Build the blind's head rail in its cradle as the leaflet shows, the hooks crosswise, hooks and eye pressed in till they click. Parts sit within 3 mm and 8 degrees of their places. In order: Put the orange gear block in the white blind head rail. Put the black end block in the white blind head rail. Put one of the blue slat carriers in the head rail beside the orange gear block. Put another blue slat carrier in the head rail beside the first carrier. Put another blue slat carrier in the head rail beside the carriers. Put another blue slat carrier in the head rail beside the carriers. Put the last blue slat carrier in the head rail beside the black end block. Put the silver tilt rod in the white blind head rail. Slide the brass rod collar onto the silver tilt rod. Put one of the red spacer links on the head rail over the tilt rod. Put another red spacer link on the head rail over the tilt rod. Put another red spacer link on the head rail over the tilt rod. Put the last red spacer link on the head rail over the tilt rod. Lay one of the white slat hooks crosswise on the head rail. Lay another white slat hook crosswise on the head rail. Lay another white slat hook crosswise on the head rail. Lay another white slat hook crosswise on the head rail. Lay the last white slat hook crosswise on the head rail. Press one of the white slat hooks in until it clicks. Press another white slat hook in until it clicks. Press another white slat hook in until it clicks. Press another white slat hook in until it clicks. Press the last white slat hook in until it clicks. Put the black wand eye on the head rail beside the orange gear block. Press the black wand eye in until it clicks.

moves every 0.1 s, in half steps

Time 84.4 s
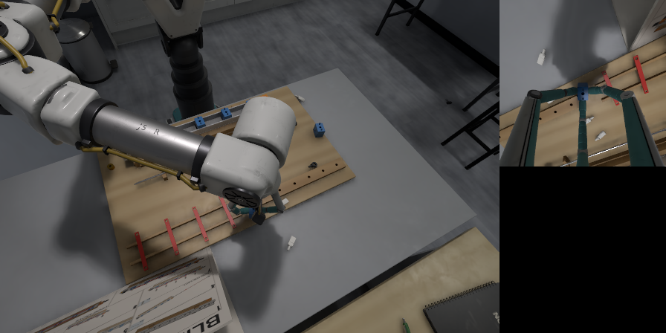C562 R500641302500600500414500551020t500483699i515509699m487507699e413559321

R477446523502494500500
R456450545504490502500
R429460566506484503500
R413470582508478503500
R402476592508476503500
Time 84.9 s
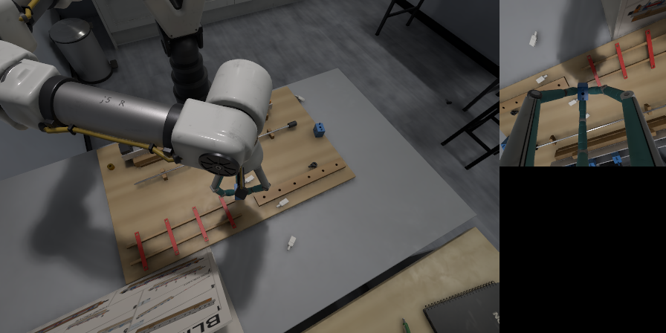C562 R489633312499600503410498543020t500483699i515509699m487507699e403554321

R397478596510474503500e403488504
R397478596510474503500e408492507
R397478596510474503500e408492511
R397480598510476503500
R397480596510476503500
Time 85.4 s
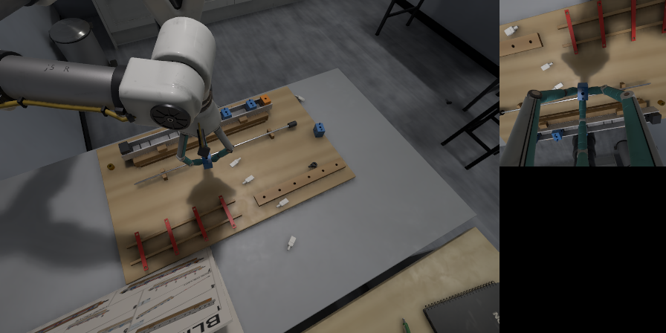C562 R469629331497600507404495527020t500483699i515509699m487507699e384552322

R397478598510476503500
R399478596512474503500
R404480593512476503500i487491495m513494495
R411486585510478503500e424504525
R433500566508484503500
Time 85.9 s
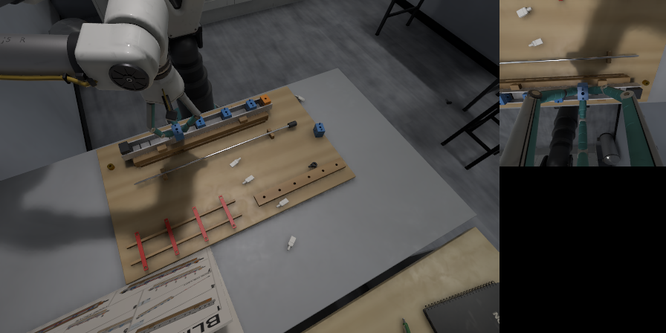C562 R449626349494599513401493511020t500483699i515509699m488508699e368553326

R458516543504488502500
R481520524504494502500
hold
hold
hold
hold
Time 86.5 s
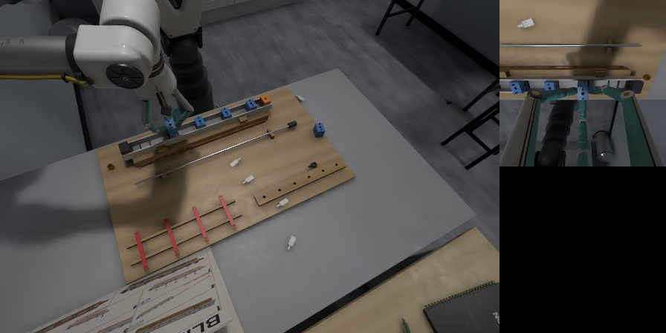C562 R445629353493599515401492507020t500483699i515509699m488508699e364554328

Rm512493495
R500498502
R500502502498504500500
R499506504498508500500
R501510504498508500500
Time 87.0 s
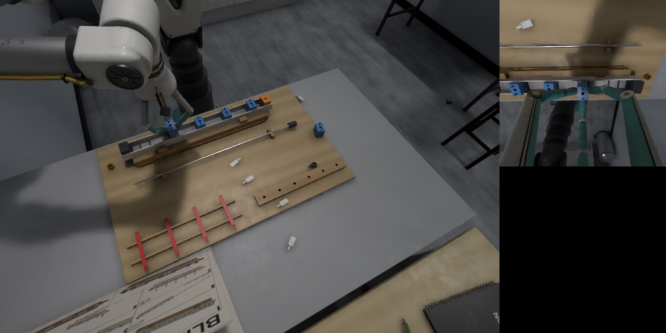C562 R445629353493599514401492509020t500483699i515508699m488507699e363555328

R501510504498506500500
R502508502
hold
R502502500
Ri487491495m511493496
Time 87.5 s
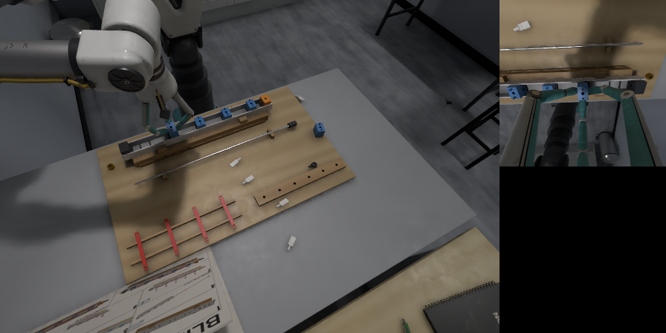C562 R446631353493599514401492511020t500483699i515508699m488507699e363555328

R502498498
R502498498500500498500
R500498500499500494500
R496500503496500487500
R491504505492502481500
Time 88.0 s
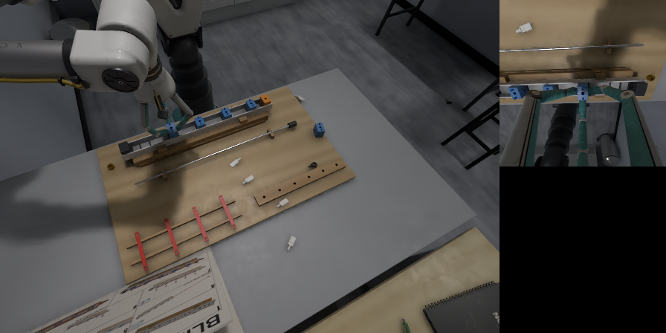C562 R446631353497599513401496511020t500483699i515508699m488507699e361556328

R489506507489502476500
R487508508489502474500
R489510507491500477500
R491510505494500481500
R496508503496500487500
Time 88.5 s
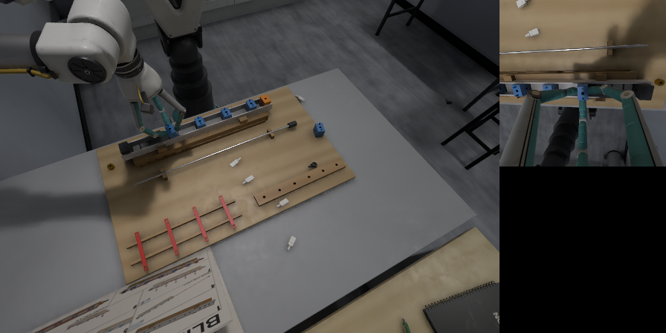C562 R444633353512599507401511512020t500483699i515508699m488507699e349559335

R498506504
R500504502
R500504502
hold
R498500502
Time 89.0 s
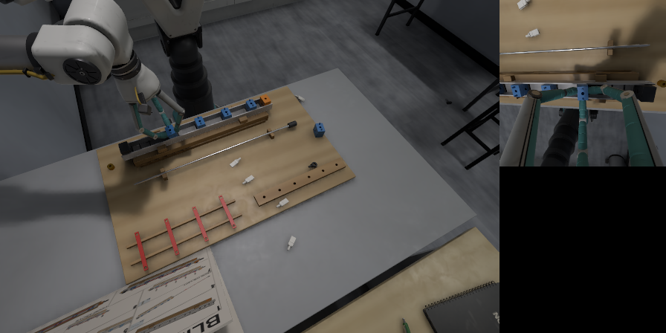C562 R444634353514599506402513512020t500483699i515508699m487507699e346560336

hold
R500498502500500502500
R504498502497500506500
R507500505495500511500
R509502505492500517500
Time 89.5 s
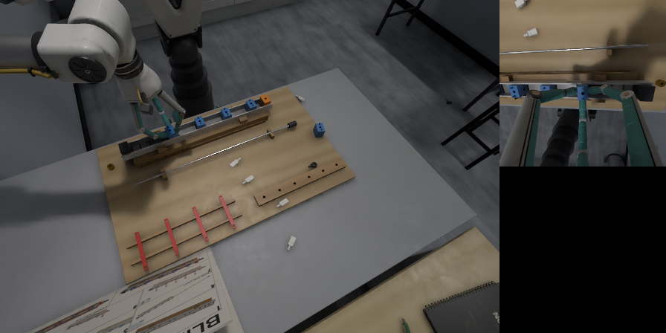C562 R444635353511599505401511511020t500483699i515508699m487507699e348559335

R511504507489500521500
R513504508489500521500e565480466
hold
hold
Rt501510497i486491495m510493497
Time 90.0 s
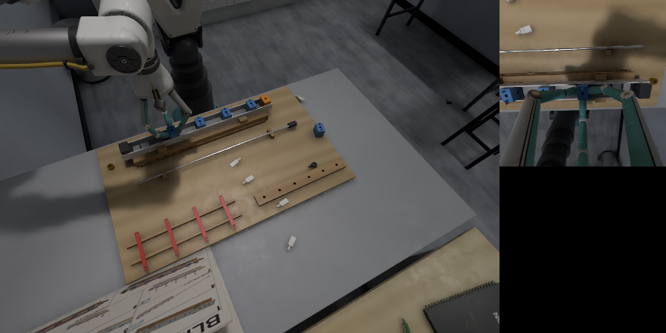C562 R445635353501600500401501511020t500483699i516508699m488507699e359556329

hold
R502500502
hold
Rt501508497i489493496m507495497
Rt500503499i496498499m502498499
Rt500499500i501500500m499500500
Rt500499500i501500500m499501500
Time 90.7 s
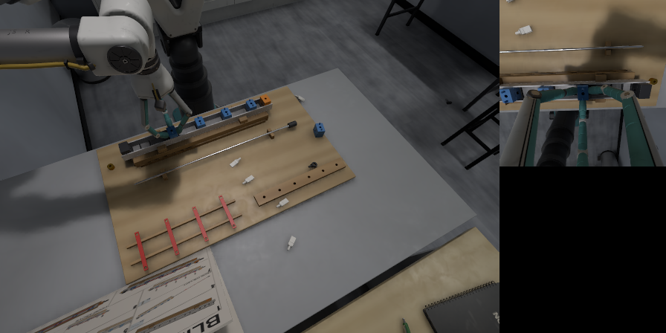C562 R445635353501600500401501511022t500482699i516509699m486508699e360556329

Rt500498500i502501500m499501500
Rt500498500i502501500m498501500
Rt500495500i504502500m495503500
Rm494503500
Rt500497501
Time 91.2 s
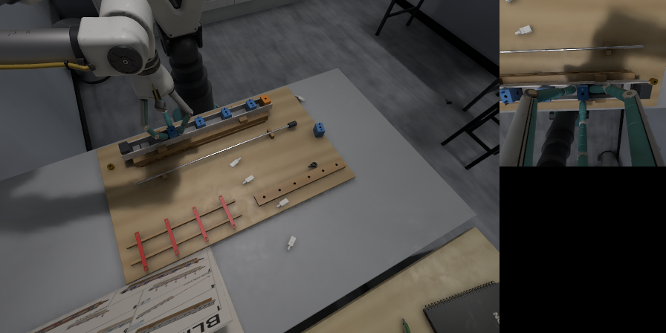C562 R445636353501600500401501511033t500477699i520512699m481511699e360556329

hold
hold
hold
R502476502
R508456503
R531446506500504500500
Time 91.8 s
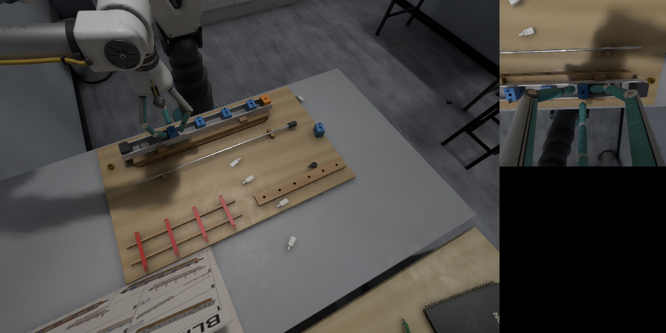C562 R445632353501600500401501511035t500476700i521512699m479512699e360555329

R559452512500506502500
R597470514500508502500e607476465
R623486520500510502500e636478463
R638498522500510500500e649484469
R644502522500512500500e652490477
